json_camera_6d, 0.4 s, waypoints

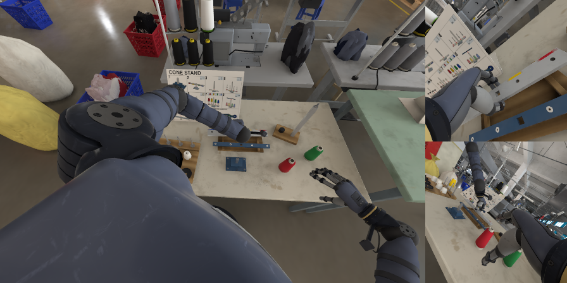R 420 179 604, -35 -3 94, -42 -89 -18, 96, tips 15 -12 123, 21 106 124, 4 106 125, -13 107 122, -28 104 102. L 141 -53 864, 0 37 93, -2 93 -37, 35, tips 15 -20 124, 23 -71 125, 6 -71 125, -10 -40 60, -21 -39 54. Base. Head 44 60. Camera 779, 0 -50 -87
{"right": {"position": [0.420, 0.179, 0.604], "rotation": [-0.838, 0.457, -0.297, -0.421, -0.889, -0.180], "gripper": 0.096, "thumb": [0.015, -0.012, 0.123], "index": [0.021, 0.106, 0.124], "middle": [0.004, 0.106, 0.125], "ring": [-0.013, 0.107, 0.122], "little": [-0.028, 0.104, 0.102]}, "left": {"position": [0.141, -0.053, 0.864], "rotation": [1.000, 0.016, -0.006, -0.017, 0.928, -0.373], "gripper": 0.035, "thumb": [0.015, -0.020, 0.124], "index": [0.023, -0.071, 0.125], "middle": [0.006, -0.071, 0.125], "ring": [-0.010, -0.040, 0.060], "little": [-0.021, -0.039, 0.054]}, "base": [0.000, 0.000, 0.000], "head": [0.769, 1.048]}

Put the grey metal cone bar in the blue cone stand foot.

{"right": {"position": [0.419, 0.179, 0.604], "rotation": [-0.838, 0.457, -0.297, -0.421, -0.889, -0.180], "gripper": 0.096, "thumb": [0.015, -0.012, 0.123], "index": [0.021, 0.106, 0.124], "middle": [0.004, 0.106, 0.125], "ring": [-0.013, 0.107, 0.122], "little": [-0.028, 0.104, 0.102]}, "left": {"position": [0.137, -0.040, 0.841], "rotation": [0.949, 0.272, -0.158, -0.311, 0.884, -0.348], "gripper": 0.020, "thumb": [0.016, -0.038, 0.120], "index": [0.023, -0.063, 0.123], "middle": [0.006, -0.063, 0.122], "ring": [-0.010, -0.041, 0.057], "little": [-0.021, -0.040, 0.052]}, "base": [0.000, 0.000, 0.000], "head": [0.767, 1.047]}
